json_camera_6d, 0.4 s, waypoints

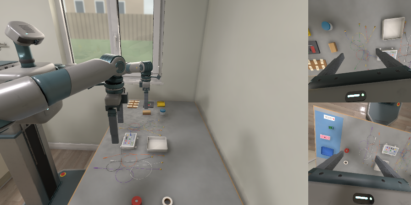R -146 109 638, -2 91 42, -5 -42 90, 128. L -58 3 1125, -2 91 42, 5 42 -90, 128. Camera 676, 2 -91 -42
{"right": {"position": [-0.146, 0.109, 0.638], "rotation": [-0.998, 0.000, -0.058, -0.053, -0.423, 0.905], "gripper": 0.128}, "left": {"position": [-0.058, 0.003, 1.125], "rotation": [0.998, -0.001, 0.059, 0.053, 0.423, -0.904], "gripper": 0.128}}

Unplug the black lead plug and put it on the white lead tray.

{"right": {"position": [-0.146, 0.109, 0.643], "rotation": [-0.999, -0.012, -0.035, -0.027, -0.423, 0.906], "gripper": 0.070}, "left": {"position": [-0.058, 0.003, 1.125], "rotation": [0.998, -0.001, 0.059, 0.053, 0.423, -0.904], "gripper": 0.128}}
